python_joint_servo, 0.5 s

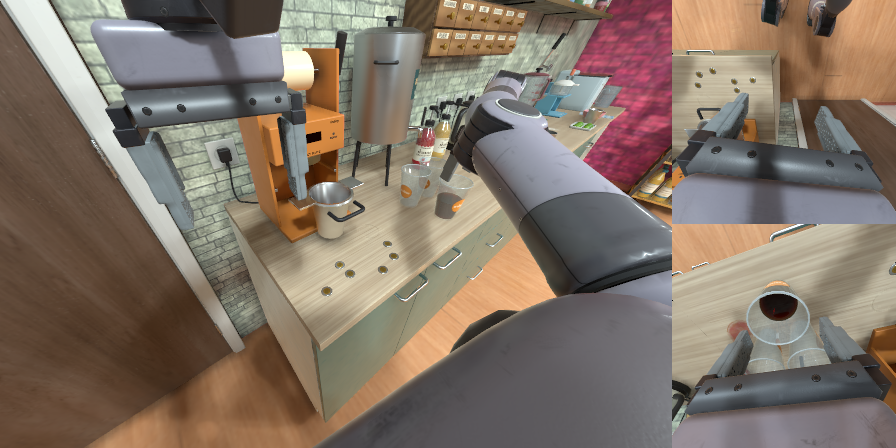R joints 102 22 92 39 87 91 113, 502 -618 156, 16 2 -99, -10 99 0, 94. L joints 133 0 -93 77 -47 97 -101, 339 -46 322, 0 0 -100, 0 100 0, 94. Torso joints 319. Camera 135 -39 435, 70 -36 -62, -46 -89 0
right.servo_j([1.778, 0.379, 1.598, 0.684, 1.518, 1.591, 1.980])
right.gripper.move(0.094)
left.servo_j([2.324, -0.005, -1.618, 1.335, -0.824, 1.692, -1.770])
left.gripper.move(0.094)
torso.move(0.319)

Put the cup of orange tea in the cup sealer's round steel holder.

right.servo_j([1.758, 0.404, 1.609, 0.653, 1.527, 1.573, 1.984])
